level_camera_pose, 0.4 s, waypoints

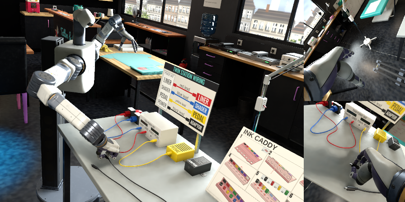R -131 705 1100, -15 97 20, 79 0 61, 1, tips 18 35 106, 18 57 108, 6 44 63, -10 42 56, -22 41 51. L -135 404 2068, 0 100 0, -100 0 5, 96, tips 15 12 123, 21 -106 124, 4 -106 125, -13 -107 122, -28 -104 102. Base. Camera 726, 4 35 94, 99 -11 0
R467676525485597520579500561001t500500500i500500500m500500500r500500500l500500500 L466601767500600500400500505096t500500500i500500500m500500500r500500500l500500500 B500500500

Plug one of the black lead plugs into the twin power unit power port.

R474673534491597523594501533000t501504498i501495498r499501500 B500500501
